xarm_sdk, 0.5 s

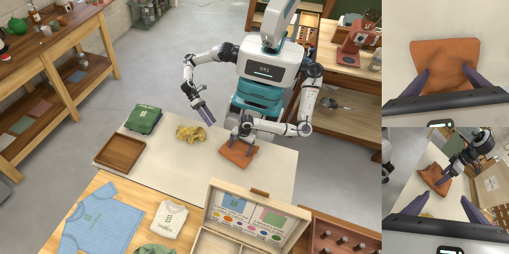R 368 -196 947, 35 78 -53, 82 2 58, 100. L 405 1 824, 1 0 -100, -19 -98 0, 105. Base. Camera 1276 68 2018, -59 -26 -76, -40 91 0
right.set_servo_cartesian([367.8, -196.4, 946.7, 132.4, -38.8, 126.1])
right.set_gripper_position(664)
left.set_servo_cartesian([404.7, 1.4, 823.6, 180.0, -0.5, -11.0])
left.set_gripper_position(699)
base.move(0.0, 0.0, 0.0)

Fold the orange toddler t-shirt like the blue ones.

right.set_servo_cartesian([368.0, -196.4, 946.6, 132.4, -38.8, 126.1])
left.set_servo_cartesian([375.9, 2.5, 821.7, 179.7, 0.1, 1.7])
base.move(-0.3, 0.0, 0.0)
